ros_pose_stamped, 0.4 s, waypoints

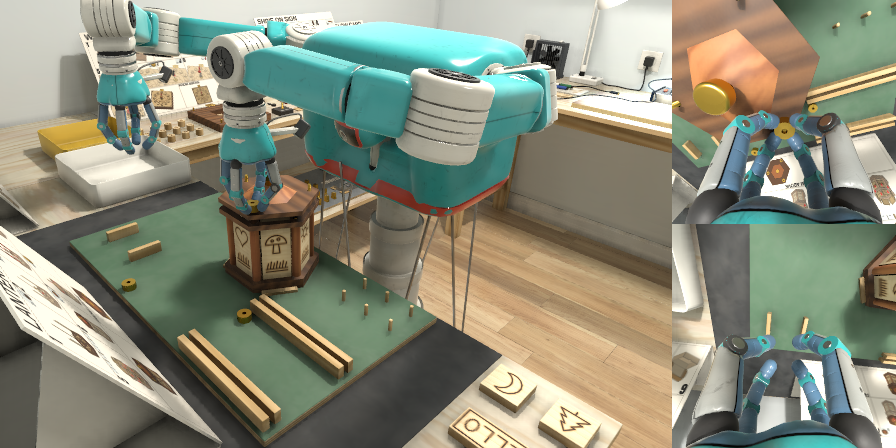R 497 -216 206, -1 0 -100, 60 80 -1, 30, tips 0 -22 123, 21 0 123, 0 22 123, -21 0 123. L 440 61 173, 0 1 -100, -47 88 0, 17, tips 0 18 123, 16 0 123, 0 -13 123, -14 0 124. Base. Camera 836 662 524, -61 -63 -48, -73 68 2
right_pose: {position: {x: 0.4975, y: -0.2159, z: 0.2059}, orientation: {x: -0.314, y: -0.949, z: 0.002, w: 0.006}}
right_gripper: {position: 0.0301}
right_thumb: {thumb_x: 0.0000, thumb_y: -0.0218, thumb_z: 0.1230}
right_index: {index_x: 0.0215, index_y: 0.0000, index_z: 0.1231}
right_middle: {middle_x: 0.0000, middle_y: 0.0217, middle_z: 0.1233}
right_ring: {ring_x: -0.0212, ring_y: 0.0000, ring_z: 0.1232}
left_pose: {position: {x: 0.4399, y: 0.0606, z: 0.1733}, orientation: {x: -0.244, y: 0.970, z: 0.002, w: 0.002}}
left_gripper: {position: 0.0172}
left_thumb: {thumb_x: 0.0000, thumb_y: 0.0178, thumb_z: 0.1227}
left_index: {index_x: 0.0160, index_y: 0.0000, index_z: 0.1230}
left_middle: {middle_x: 0.0000, middle_y: -0.0128, middle_z: 0.1227}
left_ring: {ring_x: -0.0139, ring_y: 0.0000, ring_z: 0.1236}
base: {forward: 0.0000, left: 0.0000, turn_left: 0.000}

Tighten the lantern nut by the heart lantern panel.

right_pose: {position: {x: 0.4973, y: -0.2157, z: 0.2060}, orientation: {x: -0.314, y: -0.949, z: 0.002, w: 0.006}}
right_gripper: {position: 0.0303}
right_thumb: {thumb_x: 0.0000, thumb_y: -0.0215, thumb_z: 0.1236}
right_index: {index_x: 0.0219, index_y: 0.0000, index_z: 0.1236}
right_middle: {middle_x: 0.0000, middle_y: 0.0220, middle_z: 0.1236}
right_ring: {ring_x: -0.0214, ring_y: 0.0000, ring_z: 0.1234}
left_pose: {position: {x: 0.4376, y: 0.0610, z: 0.1728}, orientation: {x: -0.296, y: 0.955, z: 0.003, w: -0.002}}
left_gripper: {position: 0.0197}
left_thumb: {thumb_x: 0.0000, thumb_y: 0.0195, thumb_z: 0.1227}
left_index: {index_x: 0.0176, index_y: 0.0000, index_z: 0.1231}
left_middle: {middle_x: 0.0000, middle_y: -0.0146, middle_z: 0.1226}
left_ring: {ring_x: -0.0157, ring_y: 0.0000, ring_z: 0.1236}
